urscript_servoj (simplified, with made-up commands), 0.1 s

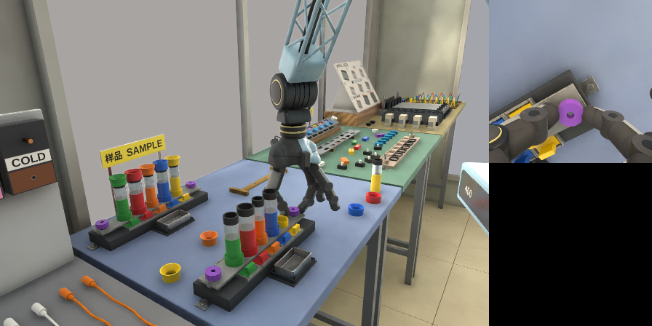R joints -24 32 -46 131 43 34 91, 521 -121 61, 0 0 -100, -82 -57 0, 22, tips 0 -24 175, 30 95 176, 0 22 177, -30 98 175. Torso joints 505. Base. Camera 428 648 426, 25 -92 -31, -97 -25 -4
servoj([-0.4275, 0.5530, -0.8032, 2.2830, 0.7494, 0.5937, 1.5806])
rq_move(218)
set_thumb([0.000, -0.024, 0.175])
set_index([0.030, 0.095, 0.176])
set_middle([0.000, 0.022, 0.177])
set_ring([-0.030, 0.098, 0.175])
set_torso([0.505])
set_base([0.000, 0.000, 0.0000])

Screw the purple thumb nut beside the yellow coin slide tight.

servoj([-0.4727, 0.5811, -0.8632, 2.2861, 0.8128, 0.6180, 1.7975])
rq_move(244)
set_thumb([0.000, 0.007, 0.160])
set_middle([0.000, -0.023, 0.151])
set_ring([-0.030, 0.098, 0.176])
